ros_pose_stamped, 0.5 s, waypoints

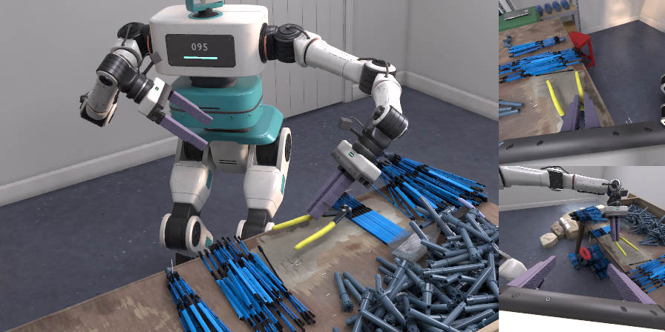R 484 109 175, -16 75 -64, 98 21 -1, 128. L 604 397 47, 37 -60 -71, -85 -53 0, 10. Camera 1840 600 816, -86 -24 -46, -24 97 -6
right_pose: {position: {x: 0.4841, y: 0.1093, z: 0.1751}, orientation: {x: -0.572, y: -0.703, z: -0.263, w: 0.331}}
right_gripper: {position: 0.1280}
left_pose: {position: {x: 0.6037, y: 0.3972, z: 0.0475}, orientation: {x: 0.808, y: -0.449, z: 0.333, w: 0.186}}
left_gripper: {position: 0.0101}

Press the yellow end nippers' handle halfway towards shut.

right_pose: {position: {x: 0.4839, y: 0.1091, z: 0.1752}, orientation: {x: -0.572, y: -0.703, z: -0.263, w: 0.331}}
left_pose: {position: {x: 0.6130, y: 0.4043, z: 0.0224}, orientation: {x: 0.809, y: -0.448, z: 0.334, w: 0.183}}
left_gripper: {position: 0.0000}
